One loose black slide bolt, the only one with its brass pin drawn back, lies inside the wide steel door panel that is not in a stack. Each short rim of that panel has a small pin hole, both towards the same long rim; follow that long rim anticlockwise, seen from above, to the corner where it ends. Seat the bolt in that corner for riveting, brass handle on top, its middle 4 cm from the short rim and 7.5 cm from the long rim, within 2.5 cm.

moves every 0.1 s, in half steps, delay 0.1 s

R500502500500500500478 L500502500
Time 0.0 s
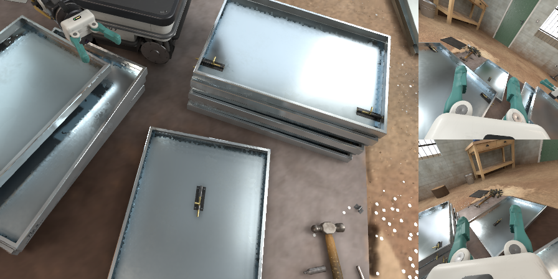C564 R453636367571507430430497429072e419554401 L542621450521507402404481478072e509543490

R512498490502504501500
R528494475508510506500
R549488454514518511500
R565482437517524516500
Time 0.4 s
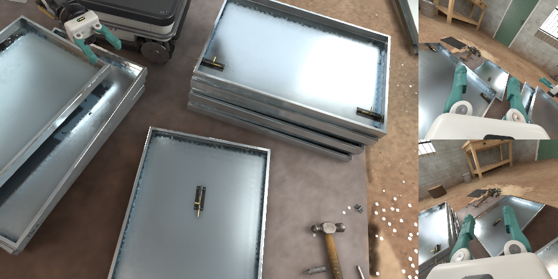C564 R456635364568511427427498432050e419552400 L542621450521507402404481478072e509543490

R575480428520528517500
R580478424523528516500
R580478426525528514500
R582478424525530514500
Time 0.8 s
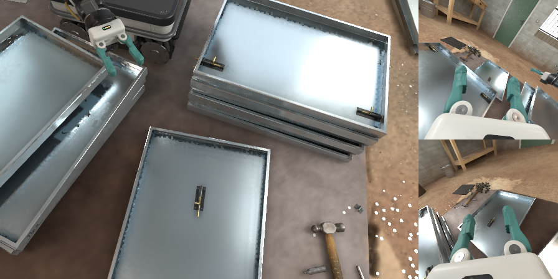C564 R468631353554525420417497444050e423542392 L542621450521507402404481478072e509543490

R580478426524530512500
R579478429526530511500
R579476429528530509500
R579478427528530509500
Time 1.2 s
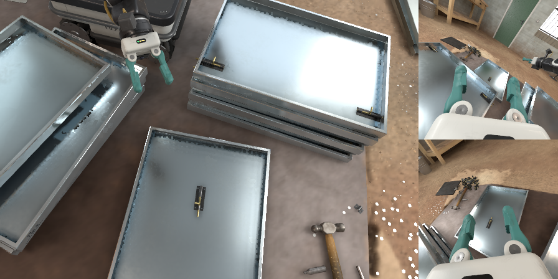C564 R486627337533544417407498462050e430536386 L542621450521507402404481478072e509543490

R579478427527530507500
R579478429527530507500
R580476431528530504500
R580476431528530502500
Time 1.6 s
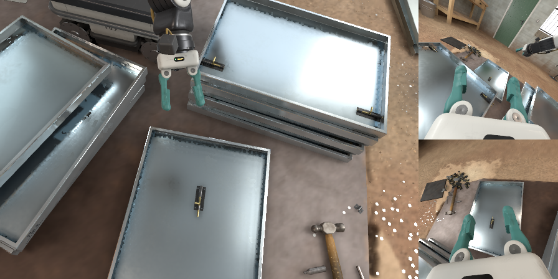C564 R501622323515560421402499480050e444532382 L542621450521507402404481478072e509543490

R571478437525526501500
R559482447521522500500
R540488465515516500500
R520494482508510500500
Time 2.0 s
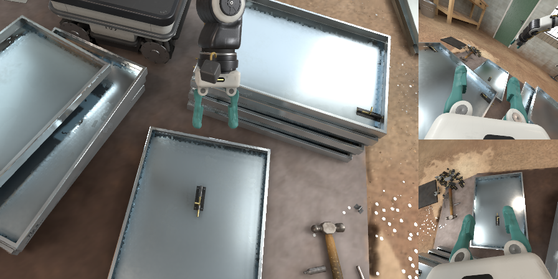C564 R514619313504571429400500495050e462532384 L542621450521507402404481478072e509543490

R506498492
hold
hold
hold
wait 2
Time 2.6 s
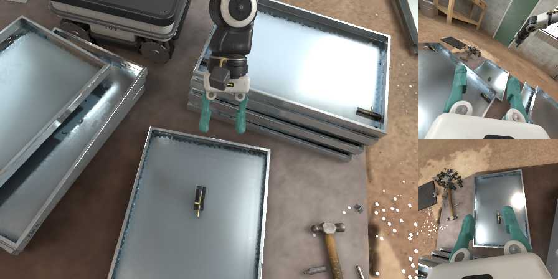C564 R517618310501573432400500499050e467534385 L542621450521507402404481478072e509543490

R496500501
hold
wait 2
R500502500
R500510500e502510499 L501510502e500508500
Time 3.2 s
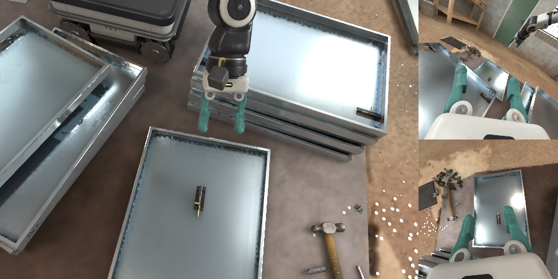C564 R516618310501573432400500499050e467534385 L542621450521507402404481478072e509543490

R500524500e500524500 L501524502e500522500
R500540500e500538500 L499542502e500540500
R500554500e503552503 L498556501e499552502
R500558500e506556505 L500560500e499556504
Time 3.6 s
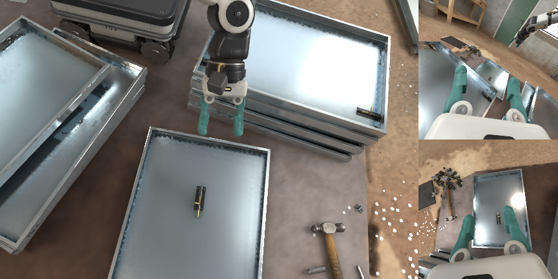C564 R516622310501573432400500499050e467538386 L542625450521507402404481478072e509547490

R501554502e503552503 L500556500e499552504
R501546502e500544500 L501548502e500544500
R499544502e499542498 L498544501e501542498
R498542501e499540498 L500542500e501540498
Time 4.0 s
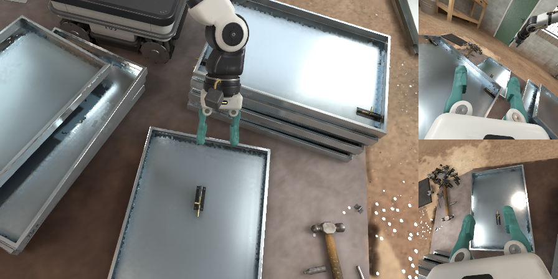C564 R516632310501573432400500499050e468548386 L542635450521507402404480478072e509557491

R498540501e499540498 L500542500e501538498
R500542500e500542500 L501544502e499540498
R500542500e499542498 L499544502e501542498
R500538500e497538497 L498538501e502536493
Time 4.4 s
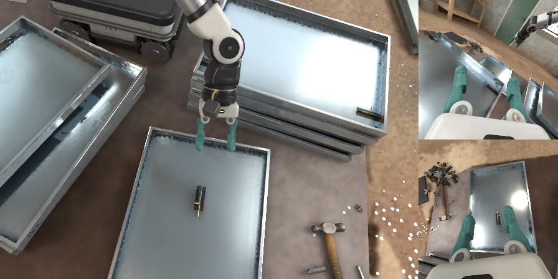C564 R516640310501573432400500499050e468556386 L542643450521507402404481478072e509565491

R500524500e494526493 L500526500e502524491
L500512500e502510493
hold
hold
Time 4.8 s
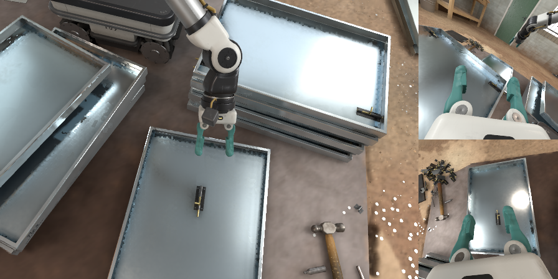C564 R516645310501573432400500499050e467561385 L542649450521507402404481478072e509570490

hold
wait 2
R499502502
R499506502
R500508500e502508499 Le501498496
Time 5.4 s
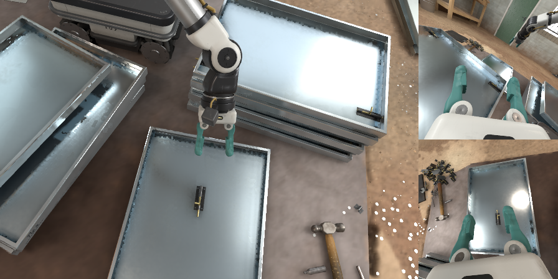C564 R516645310501573432400500499050e467561385 L542648450521507402404481478072e509570490

R500512500e502512499
R500514500e500514500 L500500500e502498491
R500518500e500516500 Le501498489
R500522500e500522500 Le501500489
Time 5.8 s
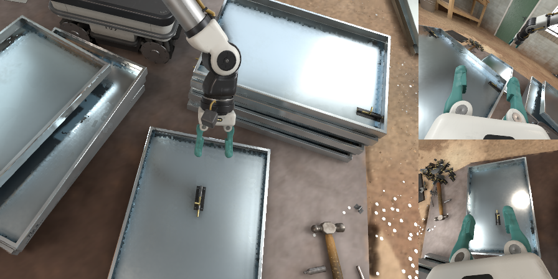C564 R516648310501573432400500499050e467563385 L542648450521507402404481478072e510570489

R500526500e499524498 Le503500489
R498526501e498526499 Le503500489
R500530500e499530498 Le502500487
R500532500e500532500 Le500500487
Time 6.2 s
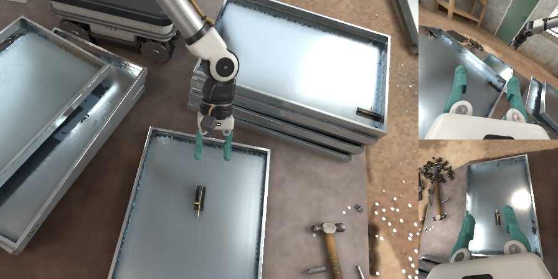C564 R516653310501573432400500499050e467568385 L542648450521507402404481478072e510570487

R500538500e500536500 Le500502487
R498538501e500538500 Le500502487
R499542502e500540500 Le499502488
R500542500e502540501 Le499500488
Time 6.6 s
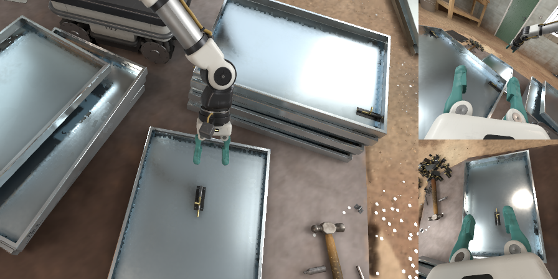C564 R516660310501573432400500499050e467575386 L542648450521507402404480478072e510571485

R500546500e502544501 Le499502490
R500548500e502546501 Le497502490
R501548502e502546501 Le497502490
R501544502e502542499 Le495502491
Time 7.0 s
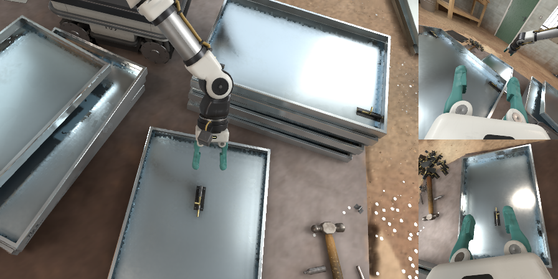C564 R516667310501573432400500499050e467583386 L542648450521507402404481478072e510571483

R501542502e500542500 L500500500e496502493
R500540500e500538500 Le496502495
R500542500e500540500 Le494502495
R500542500e499540498 Le493504496
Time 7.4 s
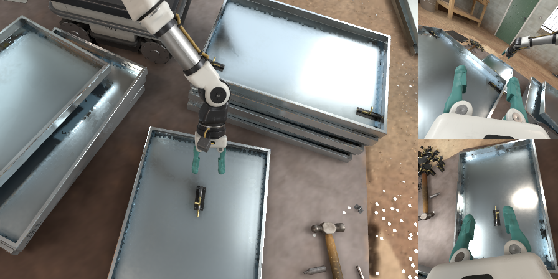C564 R516676310501573432400500499050e468591386 L542648450521507402404480478072e509572482

R500544500e499544498 Le493504496
R500544500e499544498 Le493502498
R500544500e499544498 Le491502498
R501546502e499544498 Le489504499
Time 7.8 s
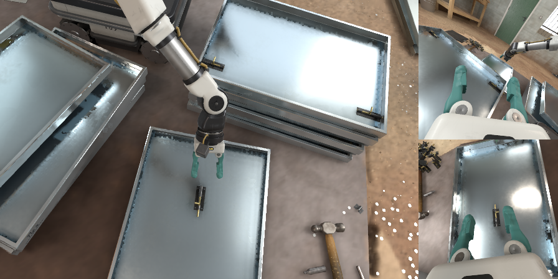C564 R516685310501573432400500499050e468599386 L542648450521507402404480478072e508572481

R500546500e500546500 Le490504501
R500544500e500544500 Le490504503
R500542500e499540498 Le488502503
R500544500e499542498 Le487504504
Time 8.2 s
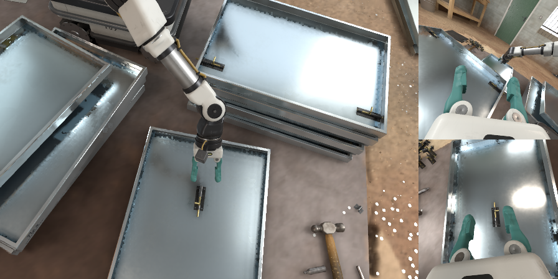C564 R516693310501573432400500499050e468608386 L542648450521507402404481478072e506573481

R500546500e499546498 Le485504505
R500548500e500546500 Le485504506
R498548501e500546500 Le486504508
R500546500e500544500 Le486504508
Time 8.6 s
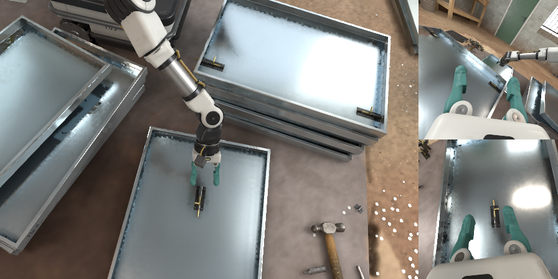C564 R516702310501573432400500499050e468617386 L542648450521507402404481478072e503574482

R500542500e498542499 Le486504510
R501542502e498540499 Le484506511
R501540502e497538497 Le483506513
R500536500e496536495 L500502500e481506514
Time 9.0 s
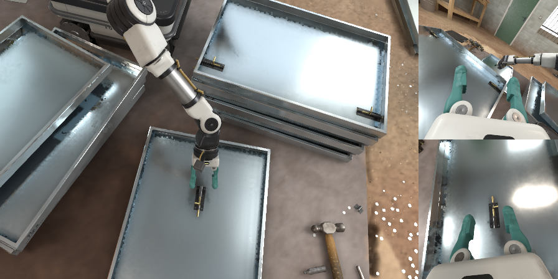C564 R516710310501573432400500499050e468625386 L542648450521507402404481478072e500575483

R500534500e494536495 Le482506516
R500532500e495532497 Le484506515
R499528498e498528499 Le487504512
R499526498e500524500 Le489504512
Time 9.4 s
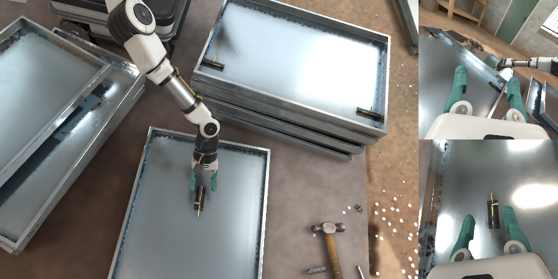C564 R516716310501573432400500499050e467632385 L542648450521507402404481478072e497576486

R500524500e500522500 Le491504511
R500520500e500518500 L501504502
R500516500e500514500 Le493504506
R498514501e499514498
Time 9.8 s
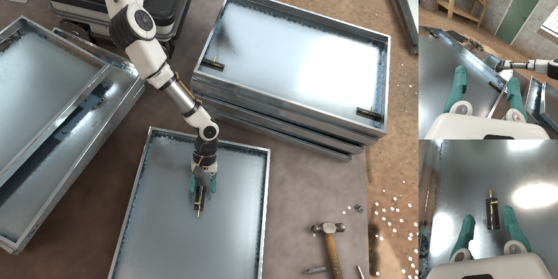C564 R516720310501573432400500499050e467636385 L542648450521507402404480478072e495576488

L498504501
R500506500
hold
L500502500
